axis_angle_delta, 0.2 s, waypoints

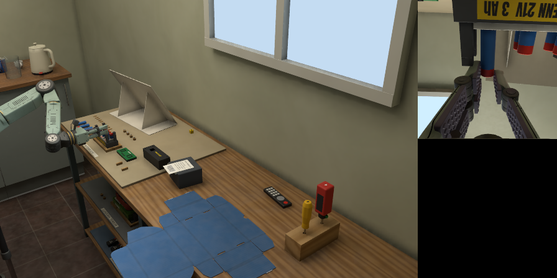R 624 -392 119, 96 -29 0, 29 96 -3, 17. Base. Camera -481 -1953 980, 69 56 -45, 62 -79 -3

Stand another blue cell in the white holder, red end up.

position: 0.0 0.0 0.0; gripper: 3.2
base: 0.0 0.0 0.0
